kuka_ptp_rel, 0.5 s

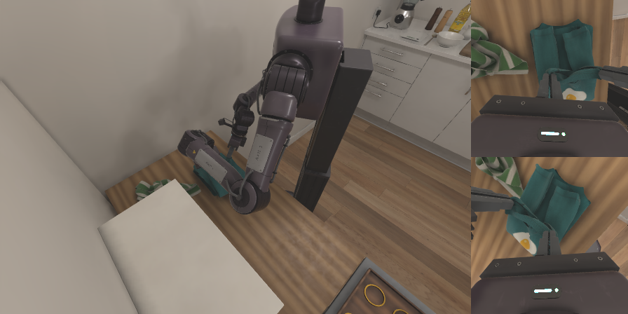R joints 20 20 -73 108 -41 -71 114, 292 89 934, 28 25 -92, 11 -97 -23, 2. L joints 4 44 -25 111 -78 -42 69, 360 188 933, 11 -21 -97, -71 -70 7, 4. Torso joints 906. Base. Camera 31 754 1725, 22 -62 -75, -95 -30 -3

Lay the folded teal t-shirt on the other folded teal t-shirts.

R: PTP_REL {A1 -5.94, A2 -0.05, A3 13.72, A4 -2.68, A5 -10.79, A6 9.05, A7 1.55}
R: GRIP(0.0)
L: PTP_REL {A1 23.07, A2 -0.14, A3 -23.40, A4 -9.91, A5 -4.43, A6 7.65, A7 13.91}
L: GRIP(5.4)
